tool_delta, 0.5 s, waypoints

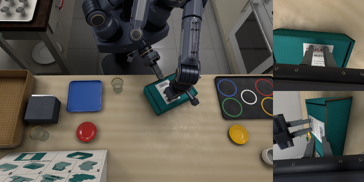R 150 779 430, 53 42 -73, -20 90 38, 16. L 207 792 324, -1 100 0, -89 0 -46, 25. Base. Camera 875, 4 91 41, 100 -5 0

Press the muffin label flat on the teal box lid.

R502542494500471501484 L491500503500500500501 B500500500
